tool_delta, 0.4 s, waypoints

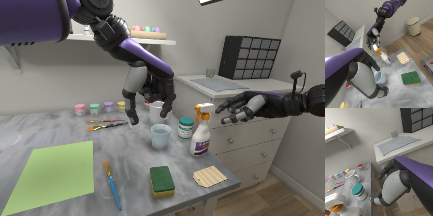R 299 303 670, -82 56 4, 5 1 100, 49, tips 26 30 218, 26 133 219, 11 76 130, -17 70 116, -38 68 105. L -25 231 480, 0 100 2, -85 1 -53, 52, tips 27 -27 218, 26 -134 219, 10 -76 130, -18 -71 116, -37 -68 104. Camera 435, 3 39 92, 100 -6 0

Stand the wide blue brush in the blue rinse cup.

R500500500500500500499t500500500i500500500m500500499r500500500l500500500 L522555526498501497478t500486485i502520479m500500500r500500499l501500500
